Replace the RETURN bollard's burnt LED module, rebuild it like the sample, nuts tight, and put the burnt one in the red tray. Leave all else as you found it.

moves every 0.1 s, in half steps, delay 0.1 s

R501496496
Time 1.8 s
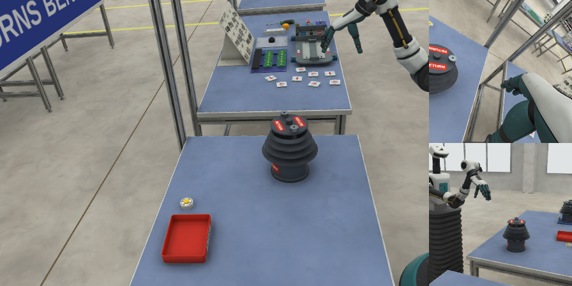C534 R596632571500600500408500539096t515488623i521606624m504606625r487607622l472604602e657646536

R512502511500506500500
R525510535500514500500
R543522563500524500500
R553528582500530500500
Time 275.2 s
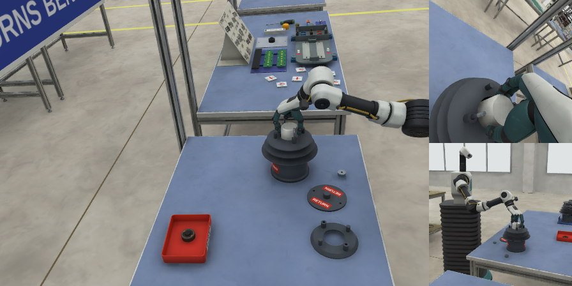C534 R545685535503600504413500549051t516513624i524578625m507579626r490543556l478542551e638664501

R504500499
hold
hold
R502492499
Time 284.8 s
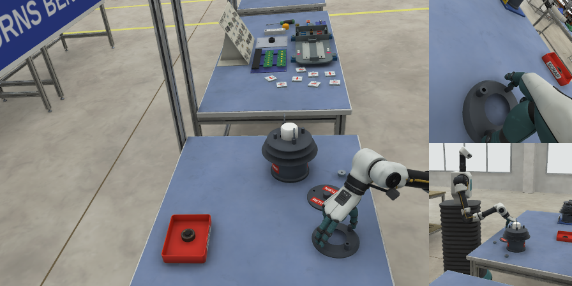C534 R568722449500600500412500452096t516496624i524625614m503618625r490540566l479539559e664698466

hold
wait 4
R500494498
R500488498
R500484498
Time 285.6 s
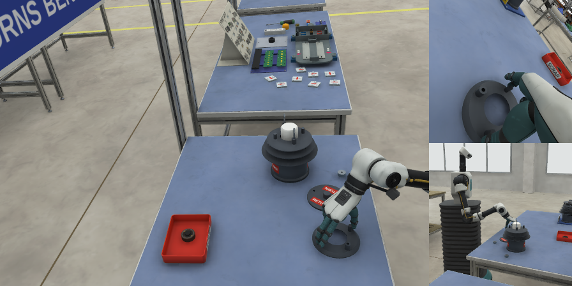C534 R568722449500600500412500452096t517496624i524625614m504617625r490540566l479539559e663698466

R500480498
R502478499
R502476499
R502474499
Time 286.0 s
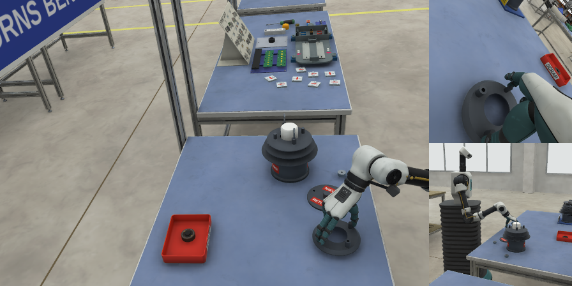C534 R568719449500600500412500452096t517496624i524625614m504617625r490540566l479539559e663698467

R500474498
hold
hold
R502496500
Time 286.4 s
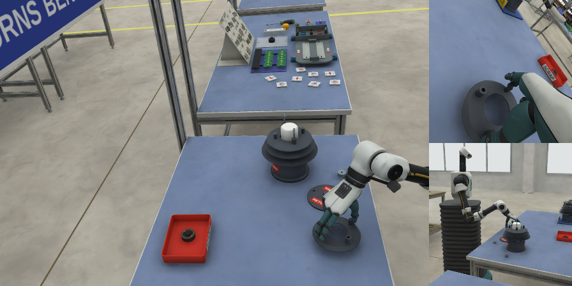C534 R568716449500600500412500452096t517496624i524625614m504617625r490540566l479539559e661697467

hold
R502496499
R502484500
R501460504500502500500
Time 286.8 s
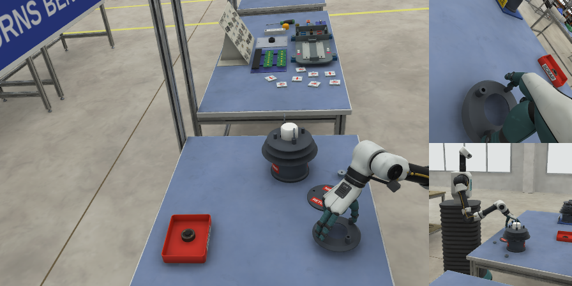C534 R568716449500600500412500452096t517496624i524625614m504617625r490540566l479539559e661697467

R496434516500504500500
R493418529500506500500
R489412547500506500500
R488412561500506500500
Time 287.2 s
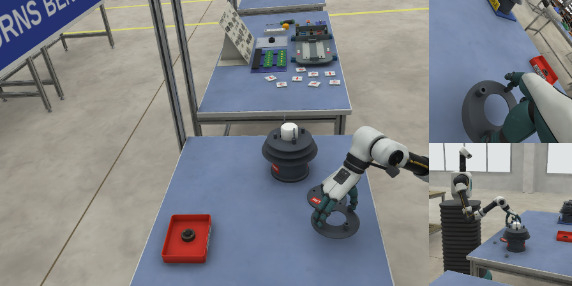C534 R567704453500600500411500454096t517496624i524625614m504617625r490540566l479539559e657694472

R484416568500506500500
R485422573500506500500
R483426574500506500500
R482428578500508500500
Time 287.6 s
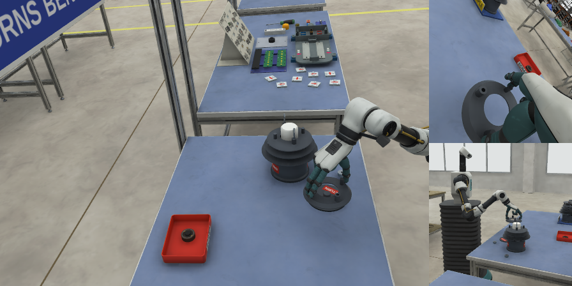C534 R564689467500600500409500458096t517496624i524625614m504617625r490540566l479539559e651683491

R481432580500508502500
R483436582500508502500
R483438582500506500500
R480438584500506500500
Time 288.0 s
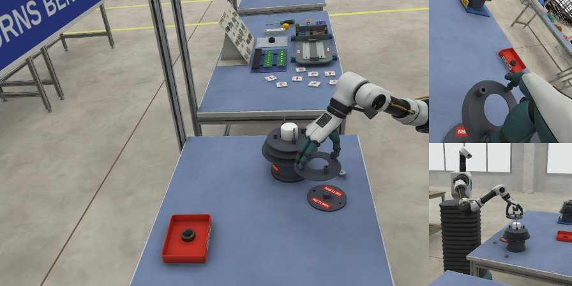C534 R559675486500600500407500463096t517496624i524625614m504617625r490540566l479539559e650664510

R480442586500506500500
R480446588501506502500
R479448590501506502500
R479450590502506500500
